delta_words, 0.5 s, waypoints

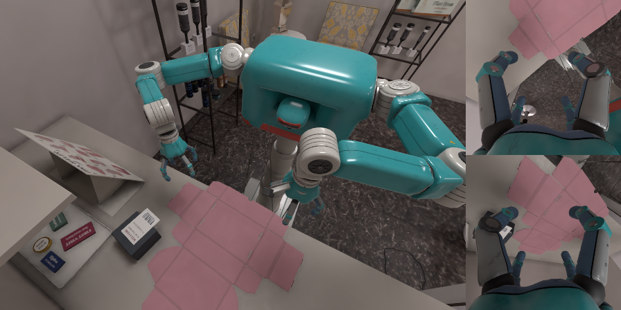R -169 608 420, 15 97 -21, 73 -25 -64, 100, tips 0 -56 123, 57 0 123, 0 57 123, -57 0 123. L 163 522 252, 0 100 0, -90 0 44, 99, tips 0 56 124, 57 0 123, 0 -57 123, -57 0 123. Base. Camera 1696, 1 79 62, 100 -1 0

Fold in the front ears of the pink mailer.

R right 60 down 100 away 20 tipnear 11 cw 16 tipright 11 close 6t500501500i497500501m500497501r503500501 L right 0 tipaway 0 close 5t500499500i497500500m500503500r503500500 B500500500
